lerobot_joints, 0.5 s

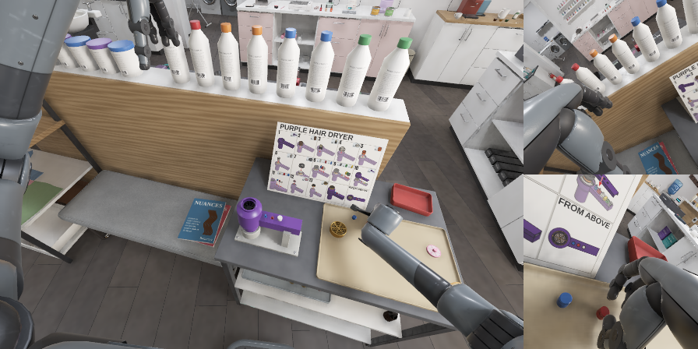R joints 18 38 -44 66 1 -48 86, 596 -375 862, 3 -1 -100, 80 -60 3, 10, tips 18 28 107, 26 65 109, 6 44 75, -13 40 66. L joints 59 59 -12 113 64 -112 44, 562 251 1471, 0 0 -100, -100 0 0, 96, tips 17 13 122, 29 -106 123, 6 -107 125, -18 -107 121. Torso joints 872. Base. Camera 128 8 1625, 66 7 -75, 10 -99 0
{"right_j1.pos": 18.4, "right_j2.pos": 38.1, "right_j3.pos": -44.1, "right_j4.pos": 66.4, "right_j5.pos": 1.4, "right_j6.pos": -48.2, "right_j7.pos": 86.4, "right_grip.pos": 11, "right_thumb_x.pos": 17.6, "right_thumb_y.pos": 27.7, "right_thumb_z.pos": 107.4, "right_index_x.pos": 25.6, "right_index_y.pos": 64.9, "right_index_z.pos": 109.1, "right_middle_x.pos": 5.6, "right_middle_y.pos": 43.8, "right_middle_z.pos": 74.5, "right_ring_x.pos": -13.1, "right_ring_y.pos": 40.0, "right_ring_z.pos": 66.5, "left_j1.pos": 59.2, "left_j2.pos": 58.5, "left_j3.pos": -11.7, "left_j4.pos": 113.3, "left_j5.pos": 63.8, "left_j6.pos": -112.1, "left_j7.pos": 43.5, "left_grip.pos": 100, "left_thumb_x.pos": 16.8, "left_thumb_y.pos": 12.6, "left_thumb_z.pos": 122.0, "left_index_x.pos": 29.1, "left_index_y.pos": -106.0, "left_index_z.pos": 123.5, "left_middle_x.pos": 5.6, "left_middle_y.pos": -106.9, "left_middle_z.pos": 124.6, "left_ring_x.pos": -18.0, "left_ring_y.pos": -107.0, "left_ring_z.pos": 121.0, "t1.pos": 872.3, "forward.pos": 0.0, "left.pos": 0.0, "turn_left.pos": 0.0}

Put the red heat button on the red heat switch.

{"right_j1.pos": 18.9, "right_j2.pos": 36.0, "right_j3.pos": -44.7, "right_j4.pos": 62.1, "right_j5.pos": -0.2, "right_j6.pos": -45.6, "right_j7.pos": 87.5, "right_grip.pos": 3, "right_thumb_x.pos": 17.6, "right_thumb_y.pos": 32.7, "right_thumb_z.pos": 107.4, "right_index_x.pos": 25.6, "right_index_y.pos": 59.6, "right_index_z.pos": 109.1, "right_middle_x.pos": 5.6, "right_middle_y.pos": 43.3, "right_middle_z.pos": 74.1, "right_ring_x.pos": -13.3, "right_ring_y.pos": 39.9, "right_ring_z.pos": 66.6, "left_j1.pos": 59.2, "left_j2.pos": 58.5, "left_j3.pos": -11.7, "left_j4.pos": 113.4, "left_j5.pos": 63.8, "left_j6.pos": -112.1, "left_j7.pos": 43.5, "left_grip.pos": 100, "left_thumb_x.pos": 16.8, "left_thumb_y.pos": 12.6, "left_thumb_z.pos": 122.0, "left_index_x.pos": 29.1, "left_index_y.pos": -106.0, "left_index_z.pos": 123.5, "left_middle_x.pos": 5.6, "left_middle_y.pos": -106.9, "left_middle_z.pos": 124.6, "left_ring_x.pos": -18.0, "left_ring_y.pos": -107.0, "left_ring_z.pos": 121.0, "t1.pos": 872.3, "forward.pos": 0.0, "left.pos": -0.1, "turn_left.pos": 0.0}
